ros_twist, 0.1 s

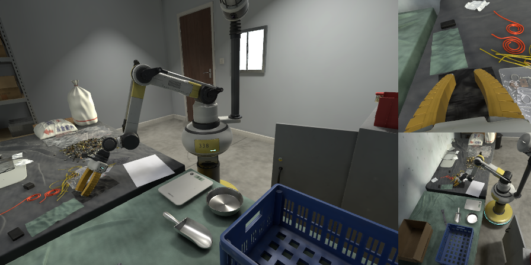R 456 -604 14, 58 -42 -70, -59 -81 0, 45. Camera 1204 13 565, -94 -5 -34, -3 100 -6

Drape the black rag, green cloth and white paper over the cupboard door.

twist: {linear: {x: 0.001, y: 0.000, z: -0.010}, angular: {x: 0.00, y: 0.00, z: 0.00}}
gripper: {position: 0.035}
